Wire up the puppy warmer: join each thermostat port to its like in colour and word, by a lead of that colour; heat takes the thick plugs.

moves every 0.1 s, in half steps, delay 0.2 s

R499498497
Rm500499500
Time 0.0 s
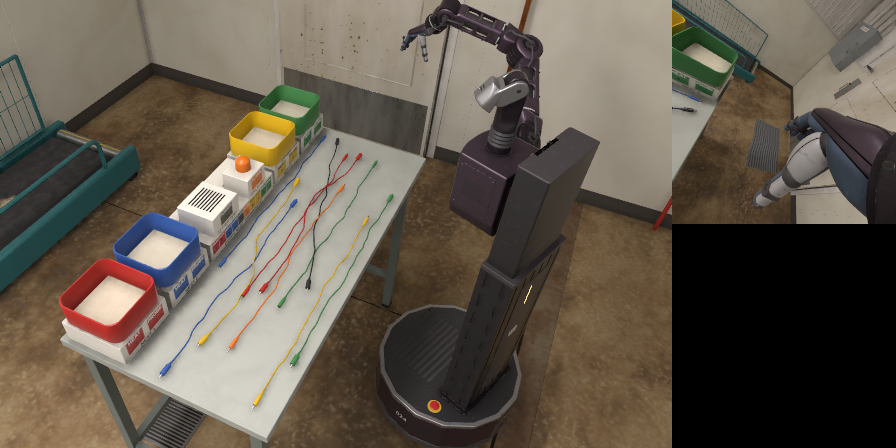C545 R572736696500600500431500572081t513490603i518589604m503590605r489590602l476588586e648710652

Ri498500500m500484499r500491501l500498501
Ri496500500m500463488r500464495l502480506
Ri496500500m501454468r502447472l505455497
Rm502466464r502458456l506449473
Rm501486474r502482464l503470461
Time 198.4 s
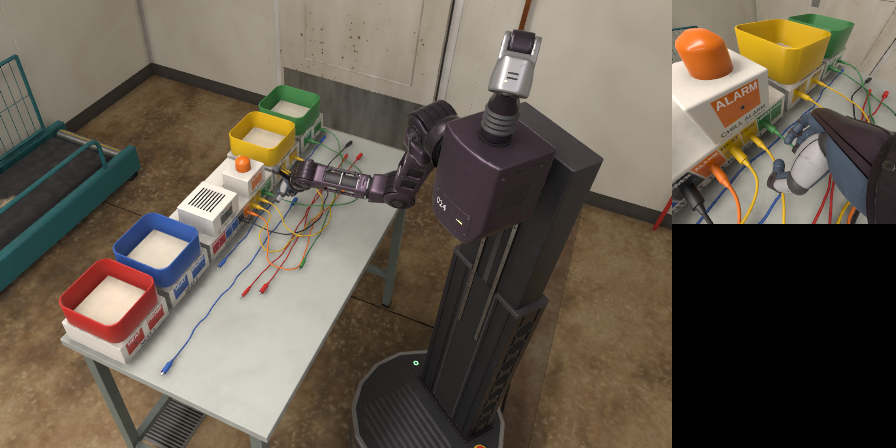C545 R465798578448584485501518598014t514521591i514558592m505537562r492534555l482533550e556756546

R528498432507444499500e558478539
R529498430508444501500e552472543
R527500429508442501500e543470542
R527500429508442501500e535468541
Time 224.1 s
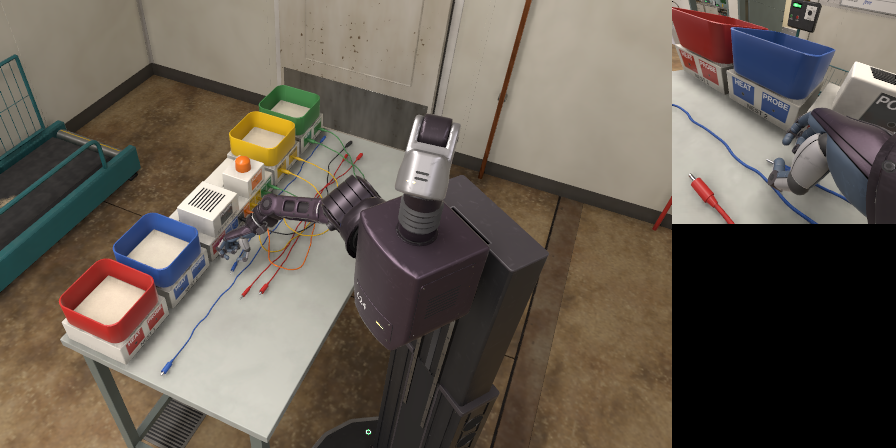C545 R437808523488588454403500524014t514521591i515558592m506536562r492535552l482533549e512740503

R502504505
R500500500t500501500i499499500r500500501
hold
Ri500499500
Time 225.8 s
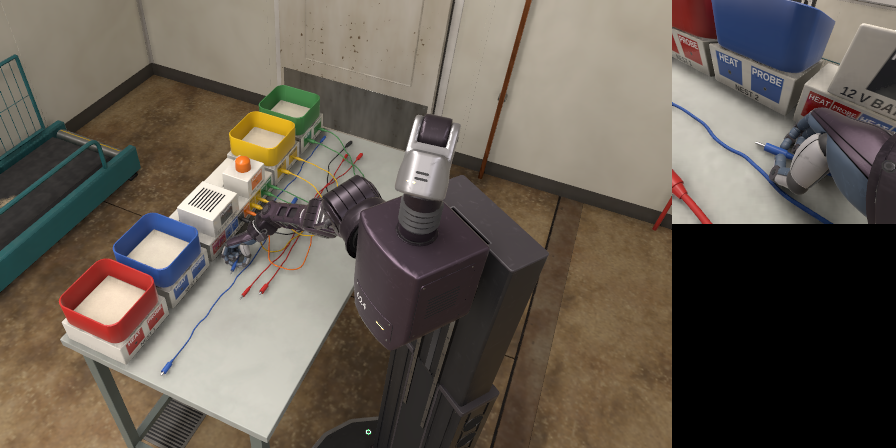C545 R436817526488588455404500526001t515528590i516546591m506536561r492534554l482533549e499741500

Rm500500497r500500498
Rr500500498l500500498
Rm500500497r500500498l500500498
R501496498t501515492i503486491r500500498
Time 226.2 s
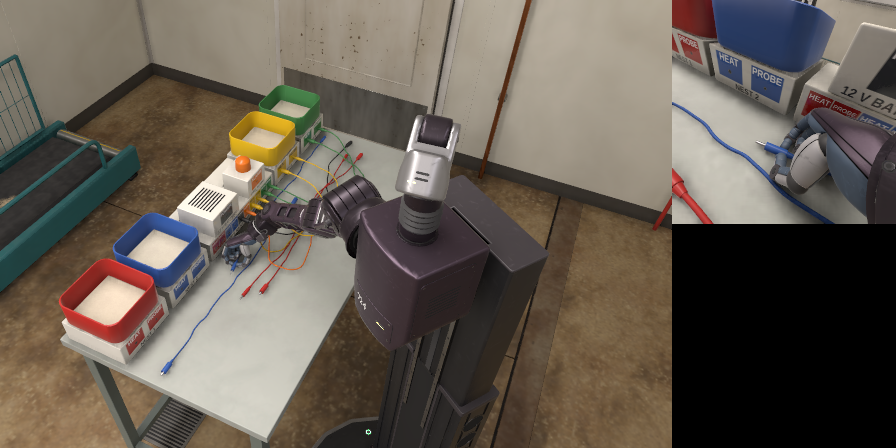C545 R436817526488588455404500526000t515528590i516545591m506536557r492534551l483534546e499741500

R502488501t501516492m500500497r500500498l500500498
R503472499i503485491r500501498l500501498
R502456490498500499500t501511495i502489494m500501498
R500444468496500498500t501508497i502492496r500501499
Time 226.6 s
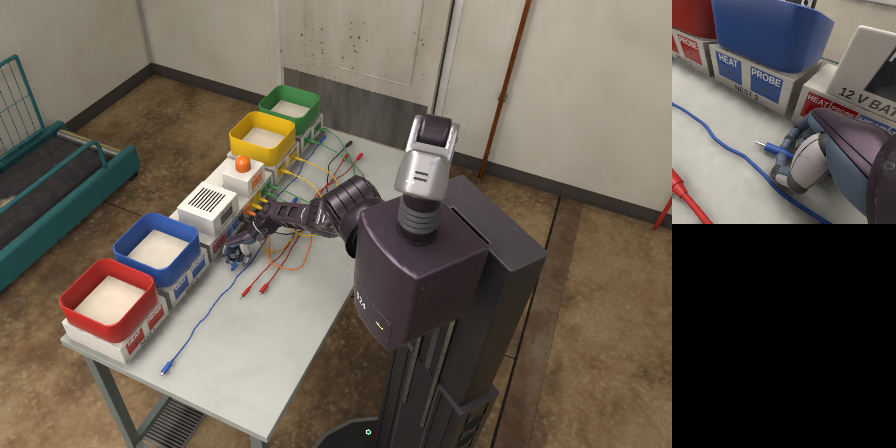C545 R436815526488588455404501526000t515529590i516545592m506536554r492534549l482534544e502741501

R497442438492500499500t502510495i502491494l500501499
R492444408488498497500t502512494i501489493r499501499
R490448383486498497500t503514492i500488492
R488450372484498496500t502516491i503487491e540482512
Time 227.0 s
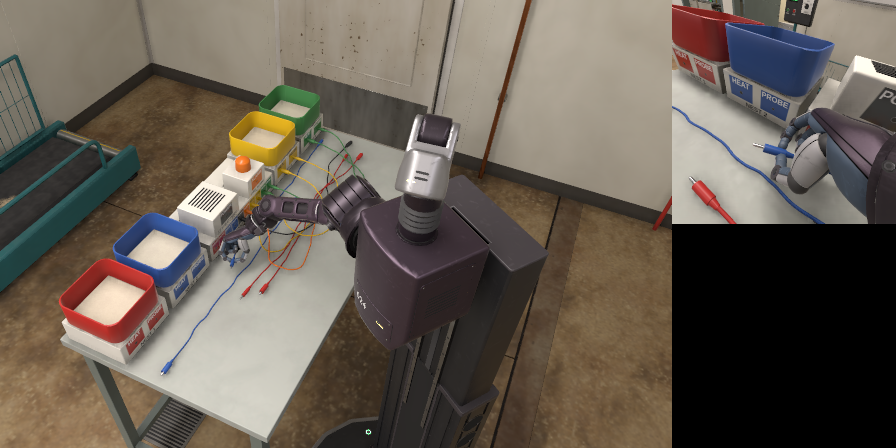C545 R436804516490587451403503526001t515528590i516545591m506537553r492535548l482535543e516739503

R487450369484498496500t502517490i503485490r500501499e526484511
R486450367483498495500
R485450368483498495500r500501500
R486454367483498495500t503517490
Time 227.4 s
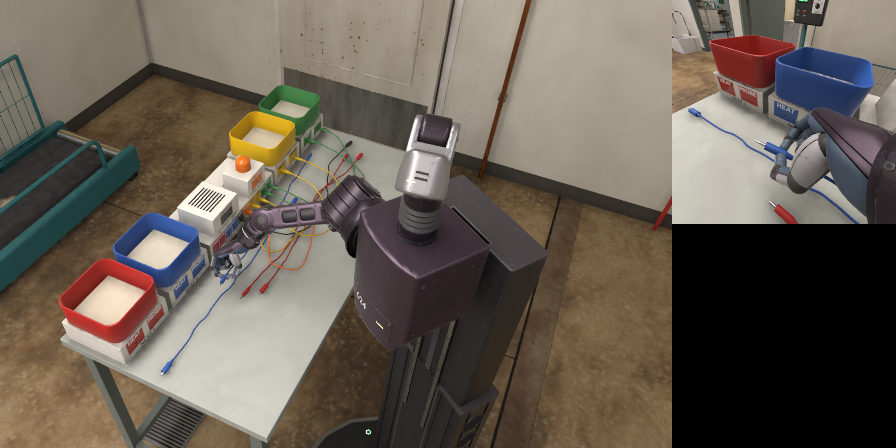C545 R434795491493582443403509524000t515528590i516545592m506537553r491536547l482535542e523736505

R487460365484498496500
R487470365484500496500
R486474362483500495500
R486478360483500493500
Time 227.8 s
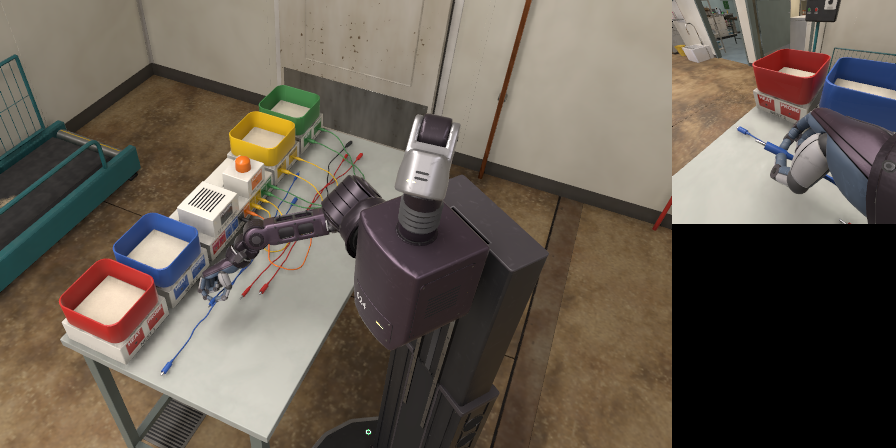C545 R432787465496576435403514522000t515529590i516545592m506537553r491536547l482535542e522741500

R488480361483500493500
R488482361485500494500e471554419
R488482361484500496500t503516491i503486490e469550412
R487482363485500494500e466544408
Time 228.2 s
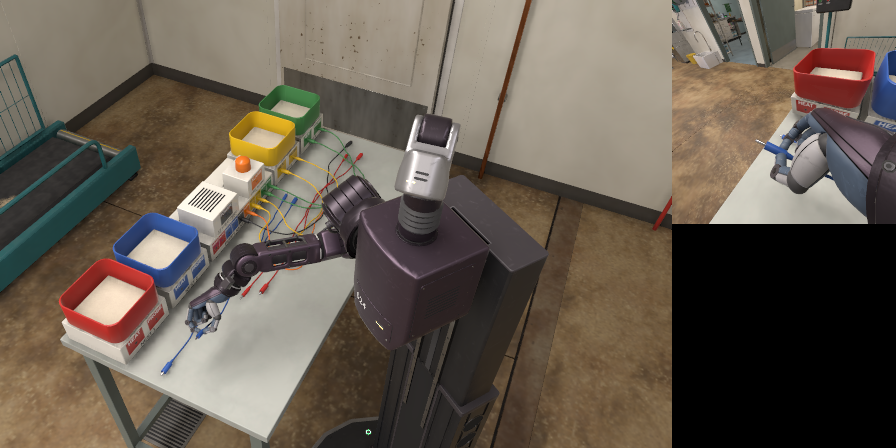C545 R430783438499568427404521520000t515529590i516545592m506537553r491536547l482535542e517752487

R487482363483500493500t502512494i502490494
R487482365483500493500t501508496i501493496e459526422
R489482365483500493500e450514443
R493486391482502492500t501509495i502492495e460506462
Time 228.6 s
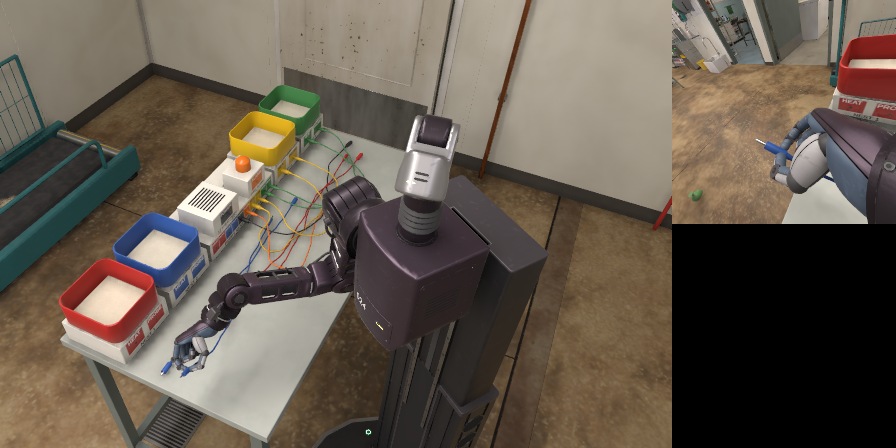C545 R427779411502560420405527518000t515528590i516545592m506537553r491536547l482535542e510759469

R498494426475504487500t501511495i502490494e477502477
R506504474467508484500t501512494i502489493e496496516
R511512520459512479500t501508496i500492495
R517514563459518479500
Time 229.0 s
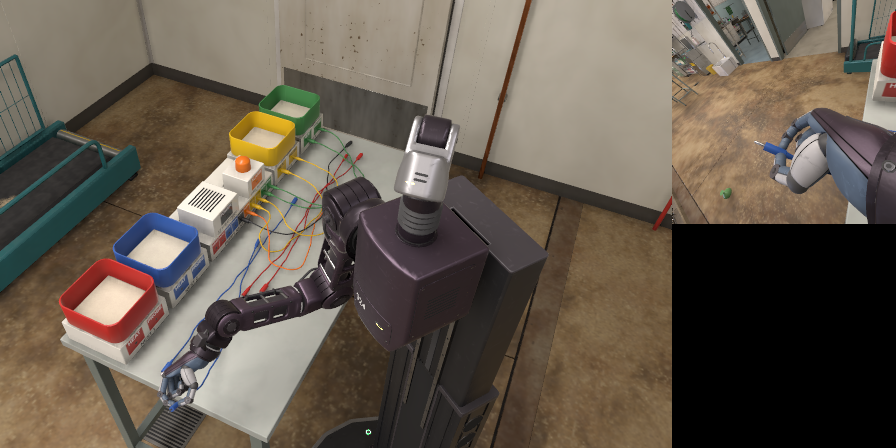C545 R426777395504546411408537515000t515528590i517545592m506537553r491536547l482535542e504760465

R519508590463526478500
R520500608475534483500
R518494620484542487500
R515492627495546491500t501510495i500490494
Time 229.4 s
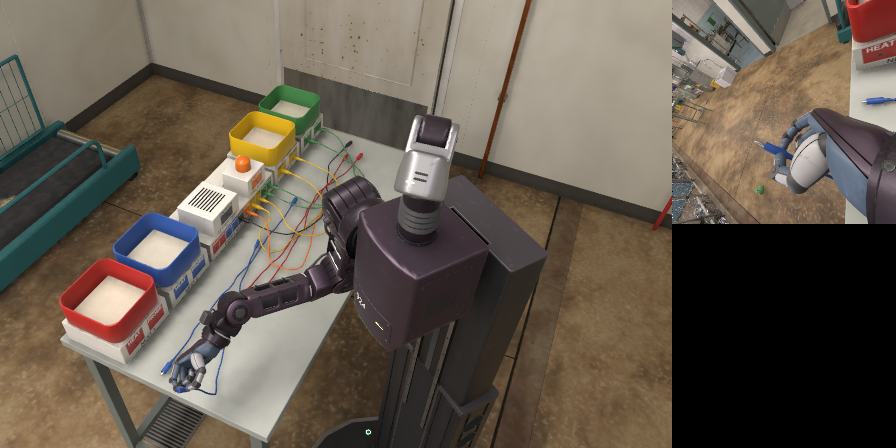C545 R429778410493523403418553519001t515528590i517545592m506537553r491536547l482535542e514757475

R513496631507548494500t502512494i501489493e577478523
R511502630517548496500t502514493i501487491e566476523
R509508625526548495500t502515492i502486490e551474528
R505512623530550491500t502516490i503485489e538478524
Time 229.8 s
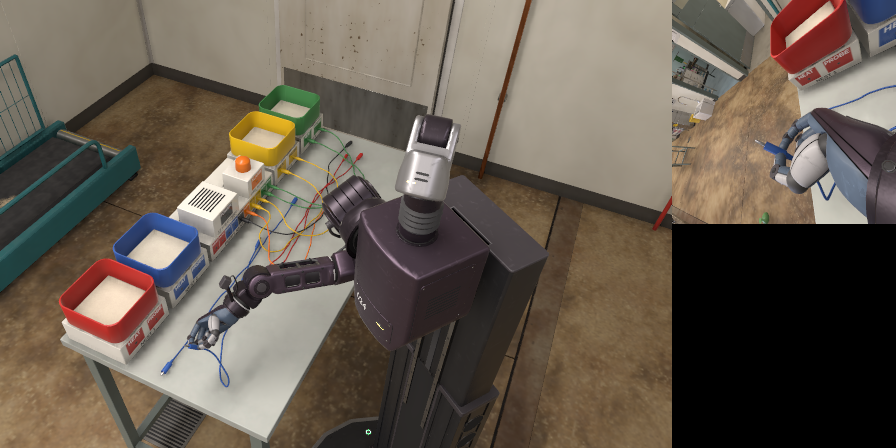C545 R431777436464526410430556544000t516529590i516545592m506537553r491536547l482535542e529753480

R504514621531550487500t502517490e525484517
R503520618533550483500e513492505
R504528612532548481500e499498502
R501536607530548475500e487510490
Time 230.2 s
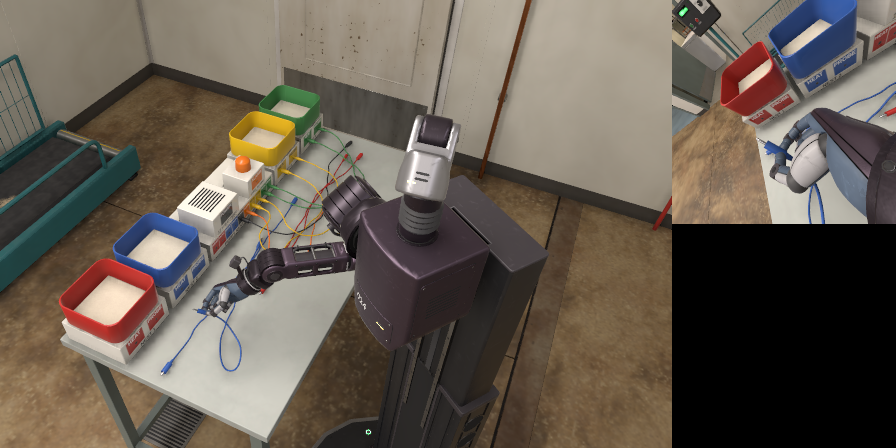C545 R431781464440548436457548577000t516529590i516545592m506537553r491536547l482535542e535749484

R500546600529548473500e474520479
R499550597526548468500
R500552593523546464500
R498552594520548463500
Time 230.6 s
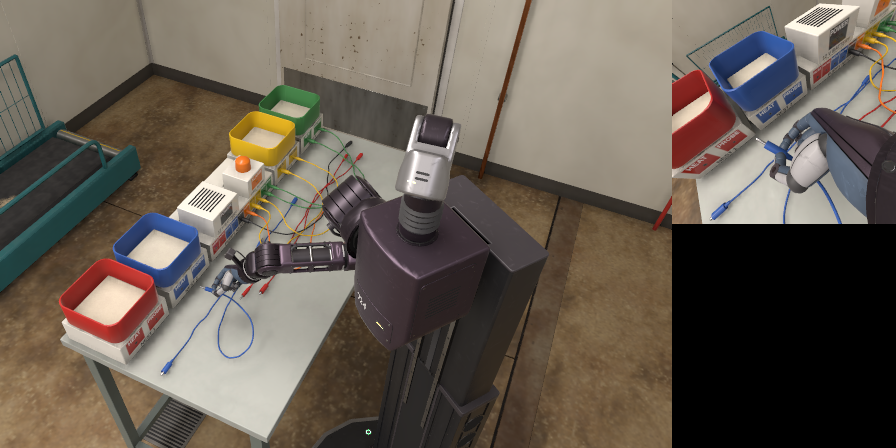C545 R432791485435569466492538592000t516529590i516545592m506537553r491536547l482535542e531752482

R499554591515548463500e425524478
R492552581512544466500
R484550569508538471500
R476542548504528480500
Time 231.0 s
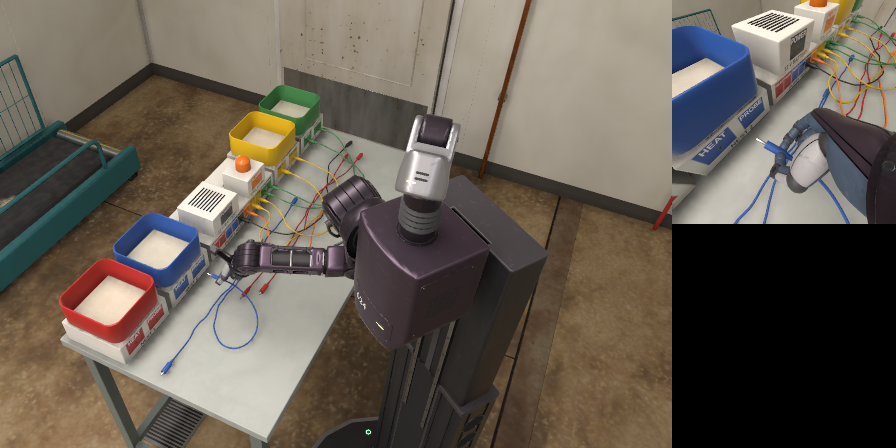C545 R432801502445583489524528593000t516529590i516545592m506537553r491536547l482535542e518756478

R471536533501520487500
R475526518
R481516509501506498500
R490508502t502513493i503487491
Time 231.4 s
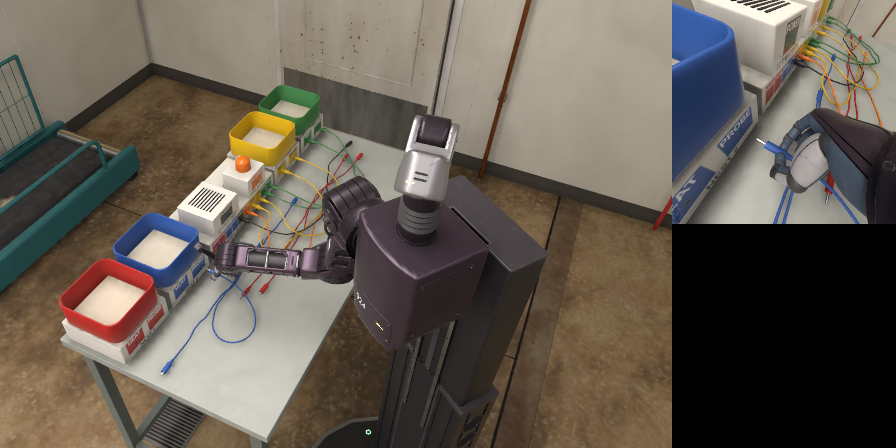C545 R427808510453588497540524588000t516529590i516545592m506537553r491536547l482535542e505756477

Rt501508496i501491495
Rt501507496i501492495
hold
hold
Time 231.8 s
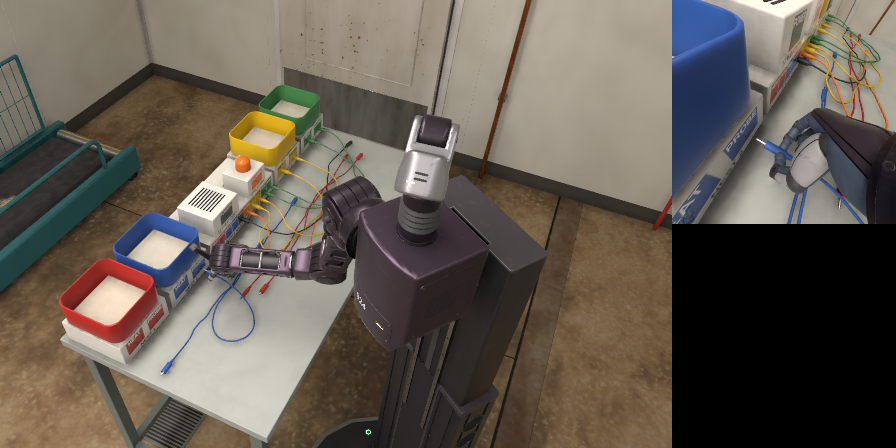C545 R425810510453588498541524588000t516529590i516545592m506537553r491536547l482535542e503756477

hold
hold
R494500498498500499500
R490500498
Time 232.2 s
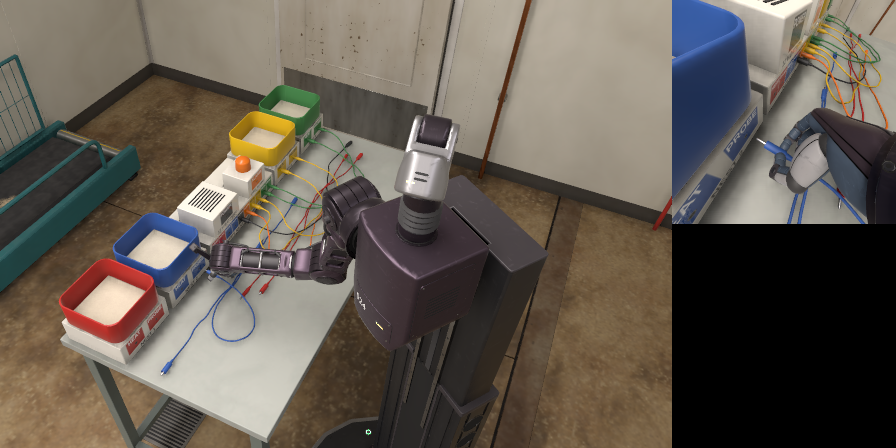C545 R425809510453588498541524588001t516528590i516545592m506537553r491536547l482535542e503756477

R485498500
R486498503
R488498504
R490500502
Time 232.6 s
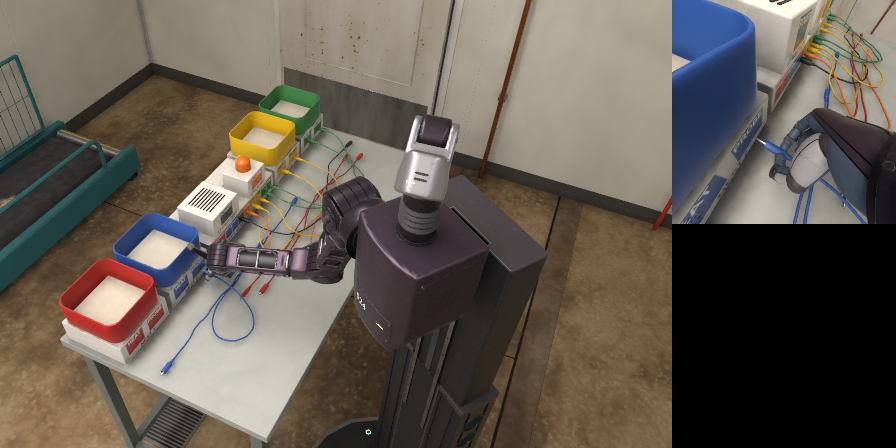C545 R423809511453588497541524588001t516528590i516545592m506537553r491536547l482535542e500756477

R492500503
R492498503
hold
R496498498
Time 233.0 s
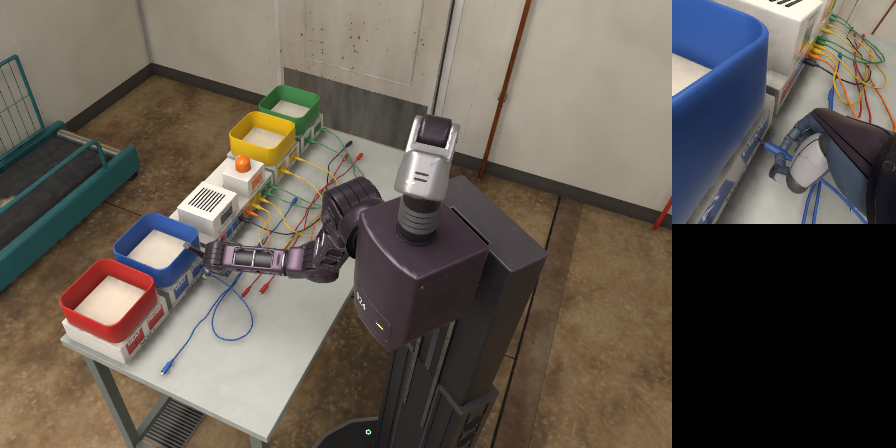C545 R421810512453588497541524588001t516528590i516545592m506537553r491536547l482535542e498755477

Rt501510496i502491494
Rt501511495i503489493
Rt501513494i503488492
R500498500499498497500t502519489i504483487l500500501
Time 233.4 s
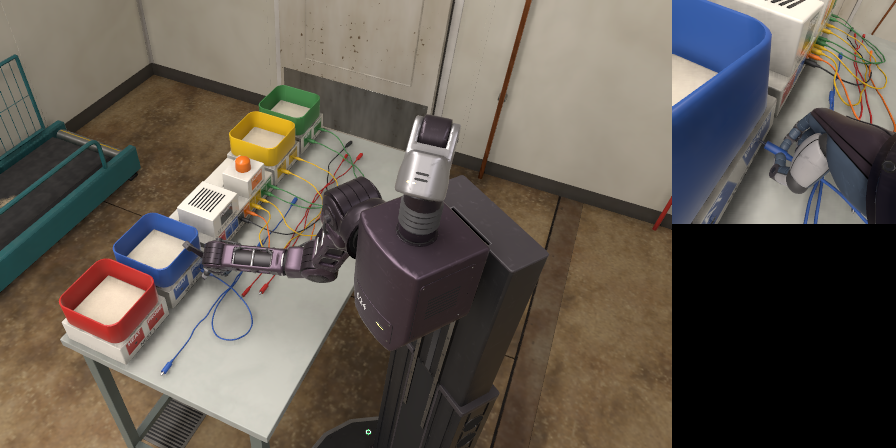C545 R421810512453588497541524588000t516528590i516545592m506537553r491536547l482535542e498755477

R501496503496498494500t502521487i505481484
R496496505497498492500i505480483
R490498504t503520488i505481485
R483496504t503521487i505480484
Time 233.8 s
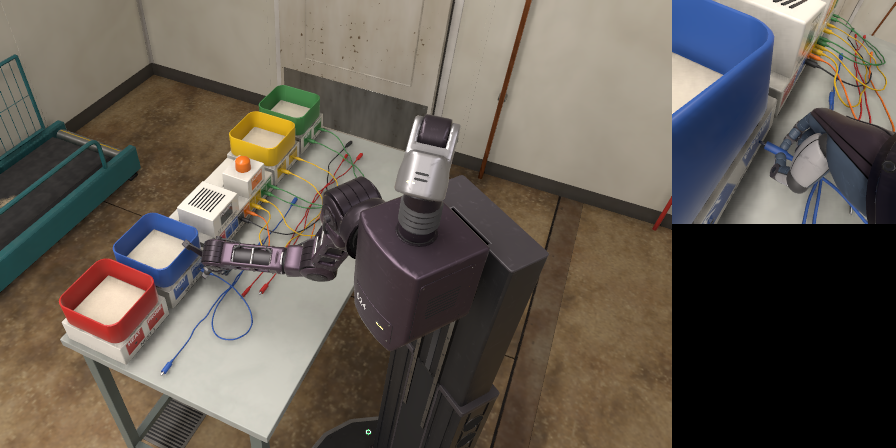C545 R421809512456590495541525588000t515529590i516545592m506537553r491536547l481535543e497755478

R481496505t503522486i505479483
R479496504
R474496505
R475496503
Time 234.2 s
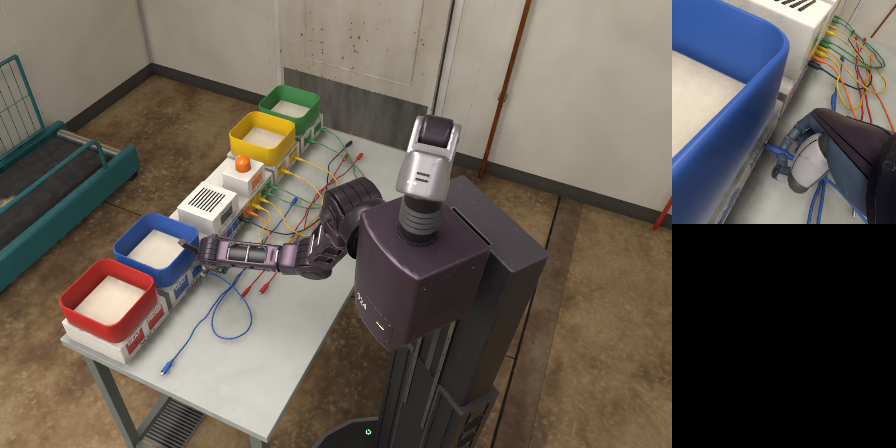C545 R419809513457590495541524588000t513530590i515546593m506537553r491536547l481535543e493754479

hold
R487496501
R491498501
R495498502
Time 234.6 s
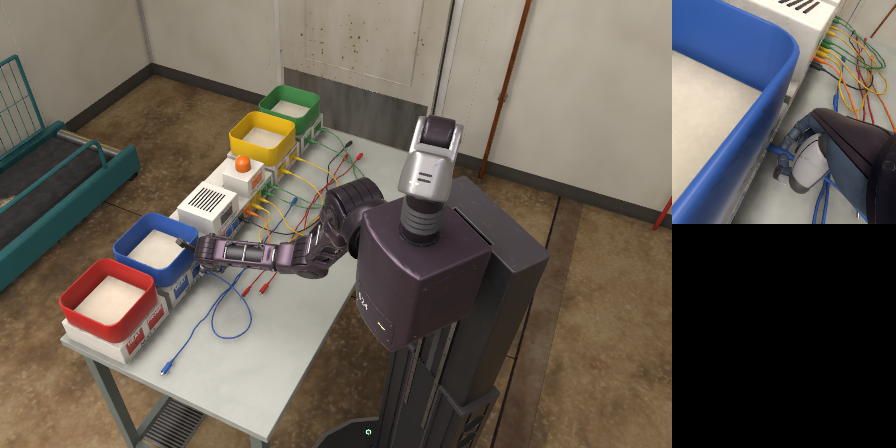C545 R418809514457590495542524588000t512530590i515546593m506537553r491536547l481535543e492753479

hold
Rt507521486i506479481
hold
hold
R498498499
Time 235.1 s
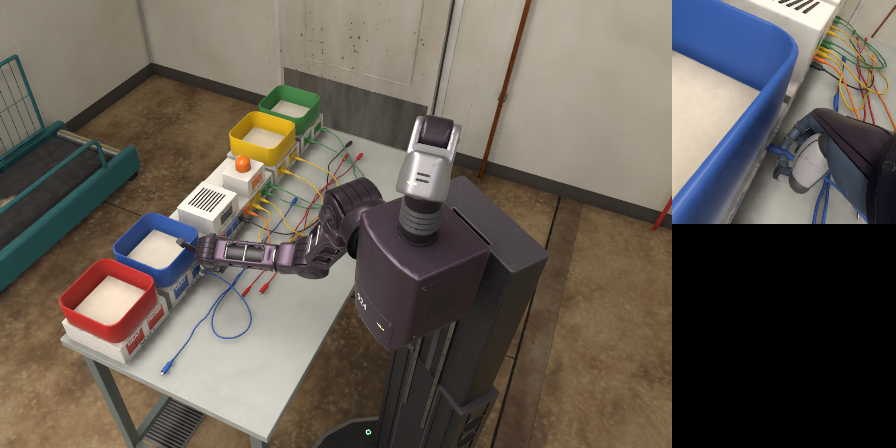C545 R418809514457590495541524588000t513530590i515546593m506537553r491536547l481535543e492753479

R503498497
R503498497
hold
hold
Rt503512494i503488492
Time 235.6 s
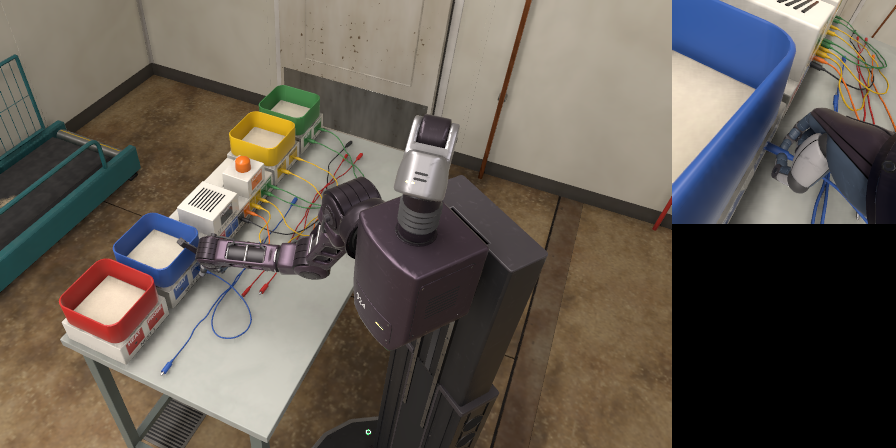C545 R419809513457590495541524588000t514530591i515546592m506537553r491536547l481535543e494754479

R501498498t499500500i500499500
Rt500498500i500502500
Rt500496500i500504500
Rt500490499i499512498m500499502r500500501l500500501
Rt500488499i499513498m500500505r500498505l501497503
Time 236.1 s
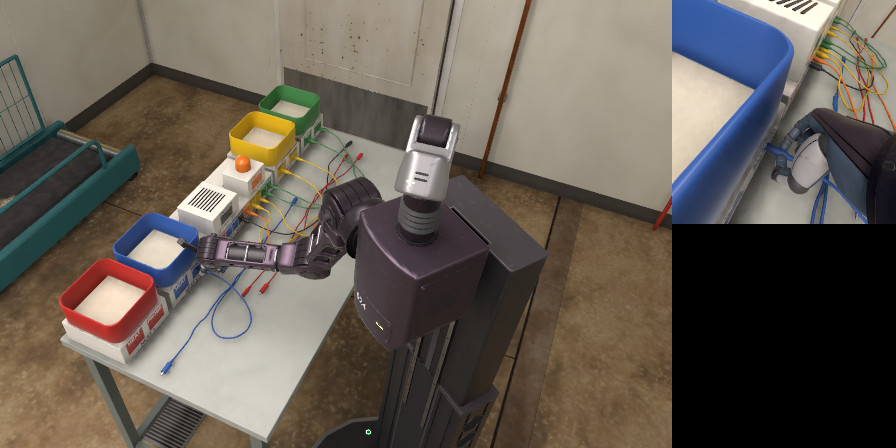C545 R419809514457590495541524588004t514527591i515548593m506537553r491536547l481535543e494754479

Rt500494500i499509499m500500506r500499503l500499503
Rt500499500i499503500m499500505r500498503l501499504
R502496496t500502500m499500504r500498503
R506488496i500499500m500500503l501499502
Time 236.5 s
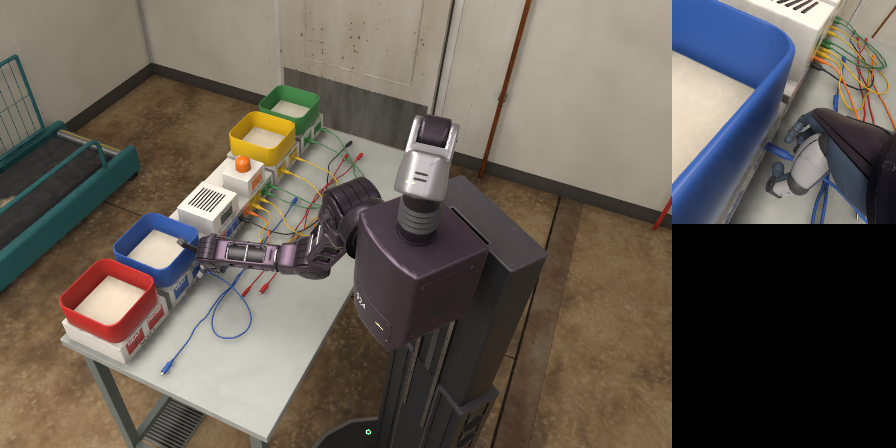C545 R419809513457590495541524588018t514518590i514560591m506537559r492535551l482534547e494754479

R512478488500496500500r500500502l500499502e518500509
R513466475502490501500m500500501e526512485
R515462454504478502500r500500501e532524455
R514462434506466500500r500500501e541528443
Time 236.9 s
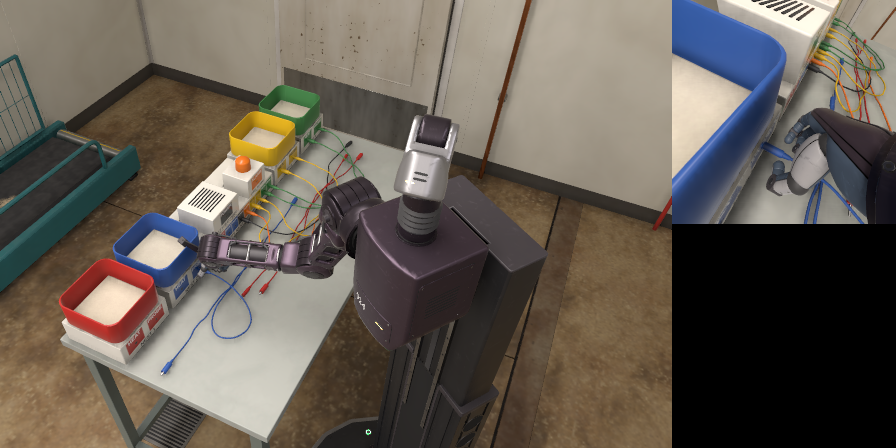C545 R420805511457590494538524589017t514519590i514559591m505537562r492533554l482533549e497754478

R510468418508454501500e546518463
R501474409510446502500
R490482409509442504500
R478488411509440504500
